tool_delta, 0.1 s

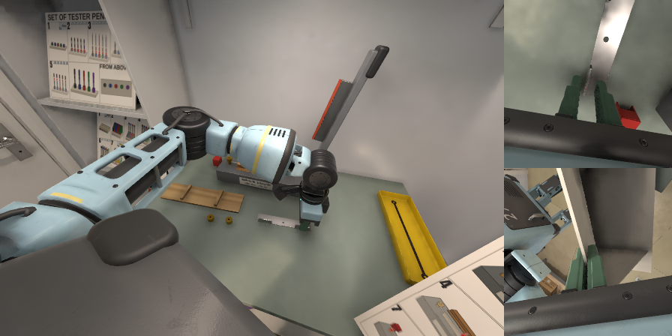R 398 204 -73, -47 87 -16, 82 50 28, 3. L 154 451 293, 1 100 0, 21 0 98, 20. Base. Head 37 39. Camera 485, 0 63 78, 100 0 0

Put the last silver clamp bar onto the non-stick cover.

R500499499501500500498 L500500513500500500500 B500500500 E500500
